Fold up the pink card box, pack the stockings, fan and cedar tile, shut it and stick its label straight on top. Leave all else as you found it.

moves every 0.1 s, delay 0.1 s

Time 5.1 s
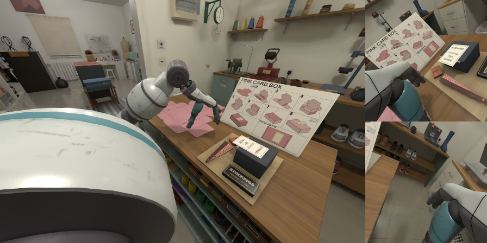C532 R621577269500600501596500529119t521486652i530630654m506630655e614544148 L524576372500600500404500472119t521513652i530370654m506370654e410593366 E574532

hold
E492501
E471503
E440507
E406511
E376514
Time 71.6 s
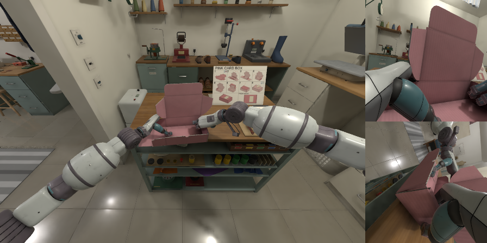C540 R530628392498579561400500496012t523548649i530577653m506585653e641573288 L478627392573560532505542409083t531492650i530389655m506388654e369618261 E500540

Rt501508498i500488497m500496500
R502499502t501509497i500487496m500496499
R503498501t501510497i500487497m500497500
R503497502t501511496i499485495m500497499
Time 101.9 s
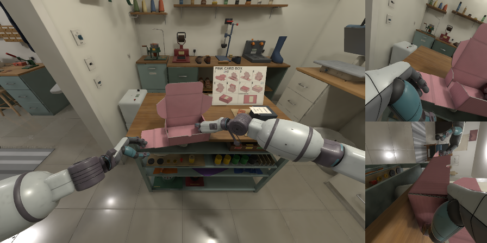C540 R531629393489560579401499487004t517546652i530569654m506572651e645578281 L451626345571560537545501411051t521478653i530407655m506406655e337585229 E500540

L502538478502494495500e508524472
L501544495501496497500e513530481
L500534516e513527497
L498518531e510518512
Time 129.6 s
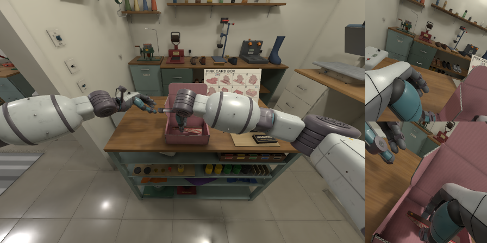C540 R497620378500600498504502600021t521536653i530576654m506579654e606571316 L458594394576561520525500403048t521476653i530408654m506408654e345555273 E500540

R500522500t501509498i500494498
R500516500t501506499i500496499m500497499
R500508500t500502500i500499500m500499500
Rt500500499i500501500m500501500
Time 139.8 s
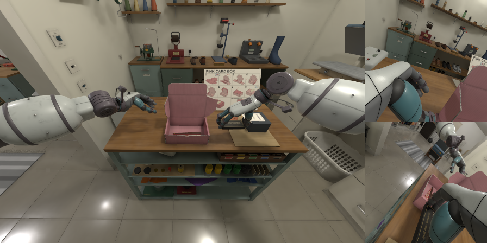C540 R560604368499599517400499501110t522491653i529622656m505622655e654556275 L458594394577561520525500403048t521476653i530408654m506408654e345555273 E500540

R445502520501501501500e471506538
R445503521e468505539
R445504522
R446503522
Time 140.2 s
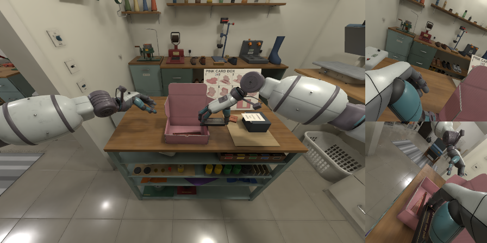C540 R537605376499599516400499501110t522491653i529622656m505622655e642558291 L458594394576561520525500403048t521476653i530408654m506408654e345555273 E500540

R446504521
R448506521e462503532
R456516517
R468528513
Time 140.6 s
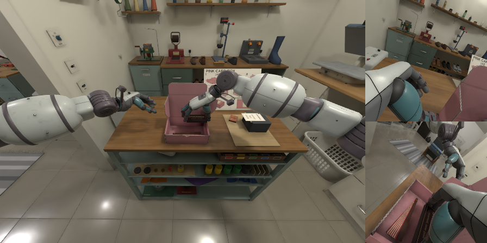C540 R515606384499599516400499501110t522491653i529622656m505622655e626560305 L458594394576561520525500403048t521476653i530408654m506408654e345555273 E500540

R484539506
R495542503e495518499
R502539500
R501532499
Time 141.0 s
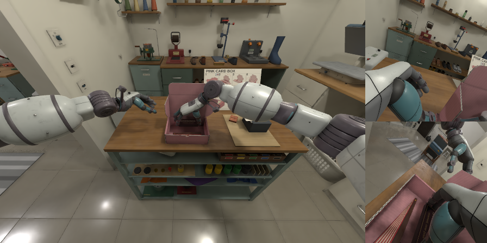C540 R506620388499599517400499501110t522491653i529622656m505622655e619566310 L458594394576561520525500403048t521476653i530408654m506408654e345555273 E500540

R500523499t500516502i500492502m501491500
R500516500t500512502i500494501m501493500
R501507501t500504501i500498501m500498500
R501504500500501500500t500500501i499500500m499500500
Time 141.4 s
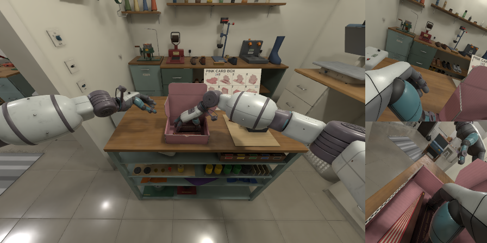C540 R506630388499599517400498501111t522491653i530623656m506622654e618571309 L458594394576561520525500403048t521476653i530408654m506408654e345555273 E500540

Rt500500501i500501500m500501500
Rt500500501m500501500
Rt501500500i500501500m500501500
Rt501499500i500502500m500503501
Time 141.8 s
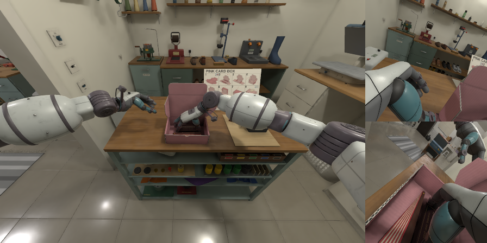C540 R506630388498598517400498502116t521488652i529625655m505624654e618571309 L458594394576561520525500403048t521476653i530408654m506408654e345555273 E500540

hold
Ri500502499m500502500
hold
Ri500501500
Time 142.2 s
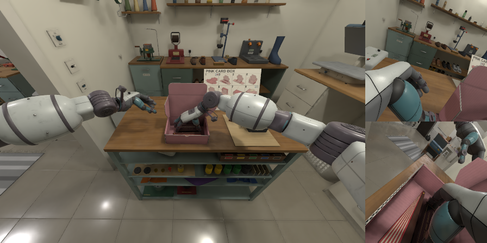C540 R506630388498598517400498502119t522487652i529627654m505626655e618572308 L458594394576561520525500403048t521476653i530408654m506408654e345555273 E500540

hold
hold
hold
R500480498t501500500
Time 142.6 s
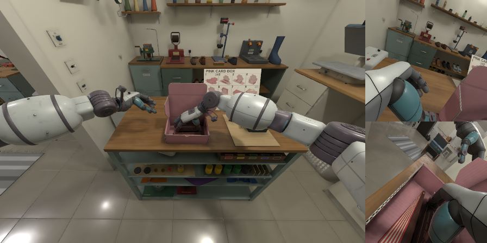C540 R506630388498598517400498502119t522487652i529628654m505627655e618572308 L458594394576561520525500403048t521476653i530408654m506408654e345555273 E500540

R500457496i500499500m500499500e506478502
R503442496500501500500t499503501i500495501m500495500e509470502
R510446494500502500500t499507501i500492500m500492500e512473498
R527462493499507500500t499510501i500490500m500490500e524482486
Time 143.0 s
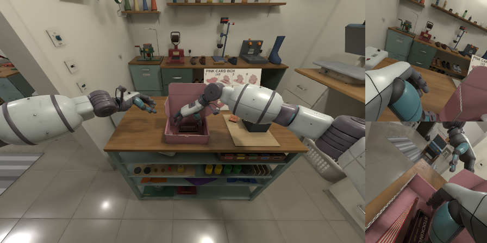C540 R507617387499598518400498503117t522488652i529625655m505625655e620565309 L458594394577561520525500403048t521476653i530408654m506408654e345555273 E500540

R543478493499512501500t500511500i501490499m500489500e535487475
R555493493499515502500t500510500i501491500m500489500e541493466
R557495493499516502500t500510500i500496500m500495500e540495463
R557496492499516501500t500505500i500496500m500496500e538493462
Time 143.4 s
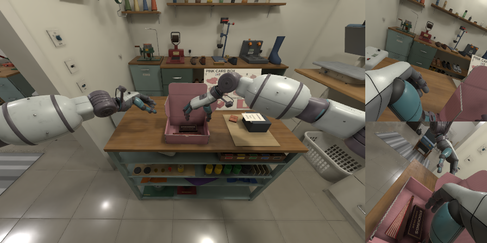C540 R525606384500599517402497520087t521503653i530611655m506610655e637558296 L458594394577561520525500403048t521476653i530408654m506408654e345555273 E500540

R555497492499515501500t500504500e535492462
R555497493499516501500i500497500e532492462
R554496495499517502500t500510500i500493500m500496499e529494462
R548498500499519502500t500501500i500499500m500499500e523494468
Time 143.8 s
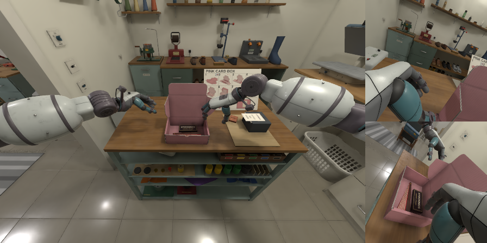C540 R545604381502599516408495539080t522508653i530608654m506608655e648556284 L458594394577561520525500403048t521476653i530408654m506408654e345555273 E500540

R539499504499519501500i500502500m500501500e515494478
R530500509499519501500e510495485
R524501511499520501500
R520501513499520501500
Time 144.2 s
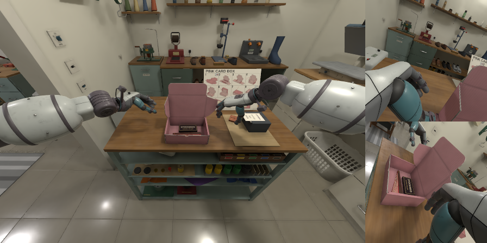C540 R563604383503599513424493564078t521509653i530607655m506607654e656553273 L458594394576561520525500403048t521476653i530408654m506408654e345555273 E500540

R518502514499520501500
R516502516499520501500
R514502517500520501500
R512502517500520501500
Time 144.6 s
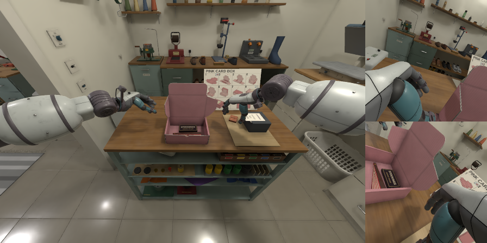C540 R570604388504599510442494582078t521509653i530607655m506607654e655554273 L458594394576561520525500403048t521476653i530408654m506408654e345555273 E500540

R511502517500520501500
R510502517500519501500e494500510
R509503518500519501500e493501511
R509503518500520501500e491502513
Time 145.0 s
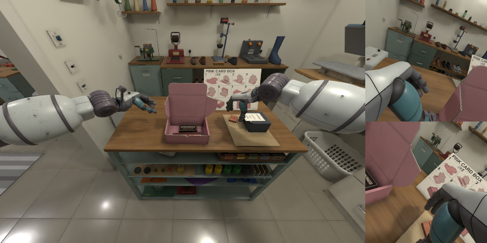C540 R575605396504600508471494595078t521509653i530607655m506607654e653554277 L458594394576561520525500403048t521476653i530408654m506408654e345555273 E500540

R509503518499520501500e490503514
R510503518499520501500e490503514
R509503518499520501500e489503515
R509502518500520501500
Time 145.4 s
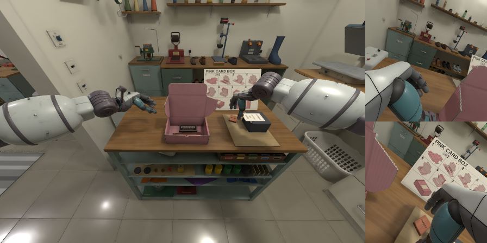C540 R578606402503600505495495600078t521509653i530607655m506607654e650556282 L458594394576561520525500403048t521476653i530408654m506408654e345555273 E500540

R509502518500520501500
R509503518499520501500
R508503518499519501500
R509503518499519500500
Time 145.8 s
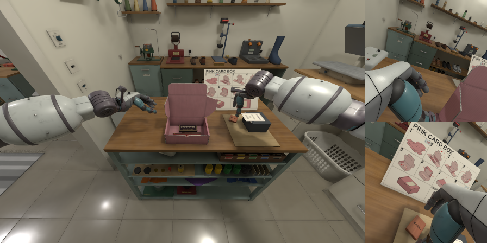C540 R582607410501600504524496597078t521509653i530607655m506607654e645557288 L458594394576561520525500403048t521476653i530408654m506408654e345555273 E500540

R508503516499518500500
R505501511500512500500
hold
hold
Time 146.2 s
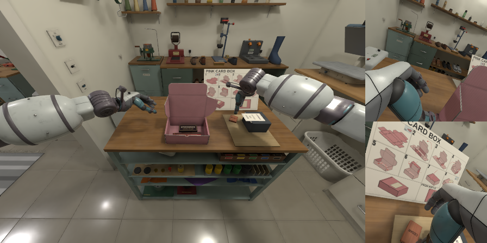C540 R586608416500600502546498589078t521509653i530607655m506607654e639558294 L458594394576561520525500403048t521476653i530408654m506408654e345555273 E500540

R500500499500500499500
hold
hold
R500516499e500502500
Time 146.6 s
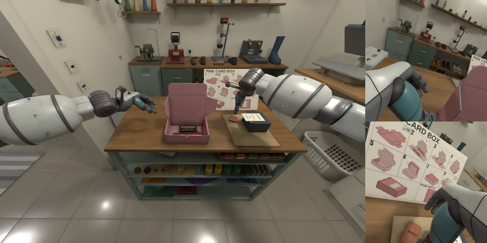C540 R586608416501600502547497588078t521509653i530607655m506607654e638559295 L458594394576561520525500403048t521476653i530408654m506408654e345555273 E500540

R500531498e500508498
R501538498500501500500e499513498
R500532499e498513499
R500528499e498510500
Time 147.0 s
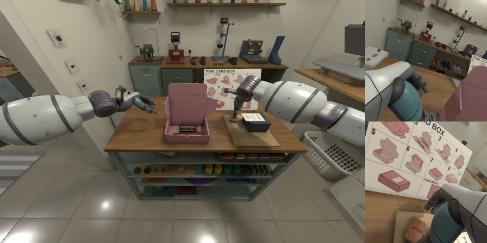C540 R586618415501600502547497588078t521509653i530607655m506607654e638561294 L458594394576561520525500403048t521476653i530408654m506408654e345555273 E500540

R500523499
R500518499
R500514500
R500507500
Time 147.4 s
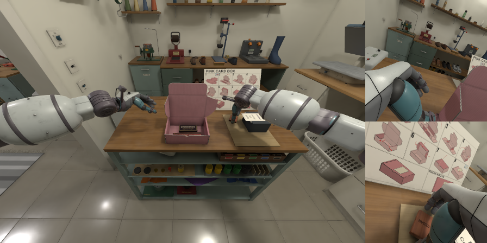C540 R586628415501600502547498588078t521509653i530607655m506607654e638565294 L458594394576561520525500403048t521476653i530408654m506408654e345555273 E500540

hold
hold
R501504500t500502500i500498500m500498500
Rt500505500i500495500m500495500
Ri500495500
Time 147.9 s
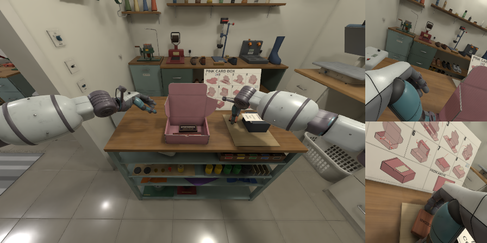C540 R586629415501600502547498588077t521509653i530607655m506607654e637566294 L458594394576561520525500403048t521476653i530408654m506408654e345555273 E500540

Ri500495500m500495500
Rt500505500i500495500m500495500
Ri500495500m500495500
Rt500505500i500495500m500495500
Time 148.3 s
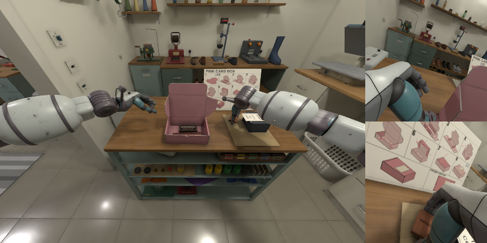C540 R586629415501600502547498588070t521510653i530600655m506600654e638566294 L458594394577561520525500403048t521476653i530408654m506408654e345555274 E500540

Rt500506500i500495500m500495500
Ri500495500m500495500
Rt500506500i500495500m500495500
Rt501504500i500499500m500499500
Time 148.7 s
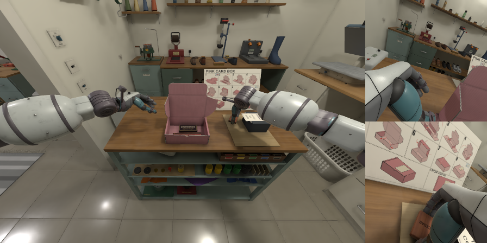C540 R586629415501600502547498588063t521511653i530593655m506594655e638566294 L458594394577561520525500403048t521476653i530408654m506408654e345555273 E500540

Rt501511499i500496499m500499499
Rt501518499i500492499m500497499
Rt501520499i500491499m500496499
Rt501520499i500489499m500494499
Ri500489498m500493499
Rt501520498
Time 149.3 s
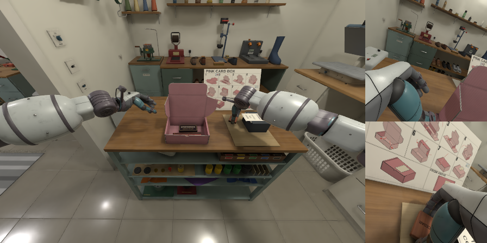C540 R586629415501600502547498588060t521513653i530593655m506593654e638566294 L458594394577561520525500403048t521476653i530408654m506408654e345555274 E500540

hold
hold
R501494501
R501484501
R501469501
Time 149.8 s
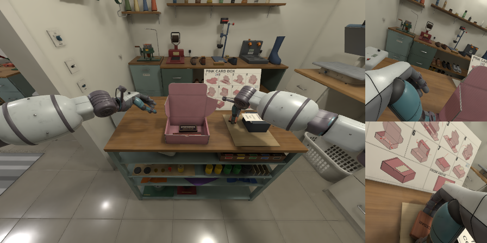C540 R586628415501600501547498588060t521513653i530593655m506593655e638565294 L458594394576561520525500403048t521476653i530408654m506408654e345555273 E500540

R500460500e503483501
R499455499e503481502
R499459500e502483502
R500475500
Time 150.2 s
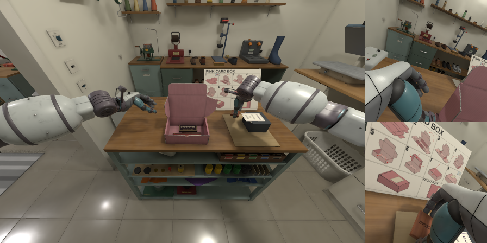C540 R586613415501600503547497588060t521513653i530593655m506593655e639560294 L458594394577561520525500403048t521476653i530408654m506408654e345555273 E500540

hold
hold
hold
R495499491500492500500
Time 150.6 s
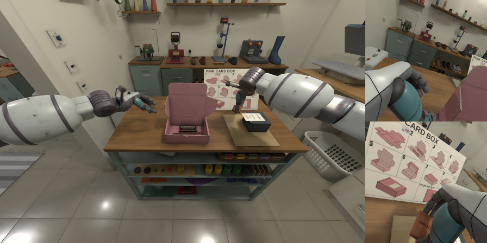C540 R586607415501600502547497588060t521513653i530593655m506593655e639557294 L458594394576561520525500403048t521476653i530408654m506408654e345555273 E500540

R491498482500484500500
R490497477500480499500
R490497477500480500500
R490498478500480500500
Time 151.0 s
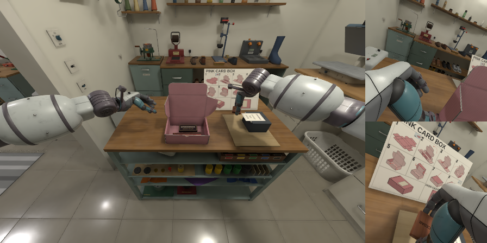C540 R583606410502600503531497595060t521513653i530593655m506593655e644557289 L458594394577561520525500403048t521476653i530408654m506408654e345555273 E500540

R489498478500480500500e516494480
R489498478500480500500
R489497477500480500500
R489498477500480501500
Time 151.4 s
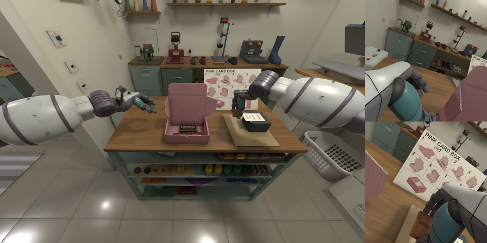C540 R579605401503600504504496600060t521513653i530593655m506593655e650555282 L458594394577561520525500403048t521476653i530408654m506408654e345555273 E500540

R489497478500480501500
R490498478500480500500
R489498478500480500500
R488498478500480500500
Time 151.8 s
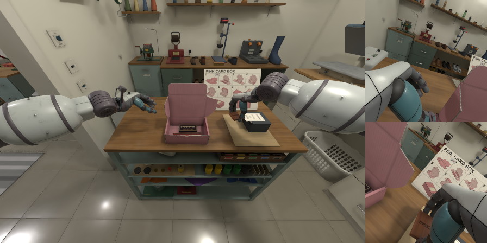C540 R574604391502600505476495597060t521513653i530593655m506593655e654555275 L458594394577561520525500403048t521476653i530408654m506408654e345555273 E500540

R486498478500480501500e507495489
R485499480500480501500e505496492
R483498482499480500500e503496496
R479498484499479500500
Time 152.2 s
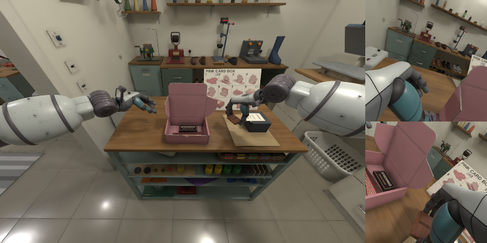C540 R569603383501600507450495586060t521513653i530593655m506593655e657553270 L458594394577561520525500403048t521476653i530408654m506408654e345555273 E500540

R474499486500479500500
R468500490500480500500
R461500495500481500500
R454501502499482500500
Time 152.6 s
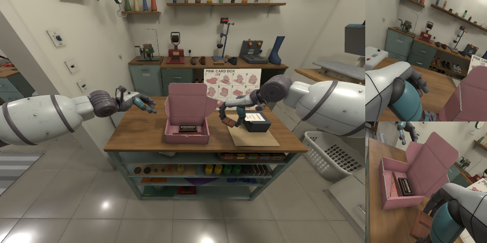C540 R557603377500600507425495566060t521513653i530593655m506593655e654554276 L458594394576561520525500403048t521476653i530408654m506408654e345555273 E500540

R447503508499484500500e473507538
R444503512500486500500e469505541
R445503513501486500500e466506540
R445503512500486500500e464507539
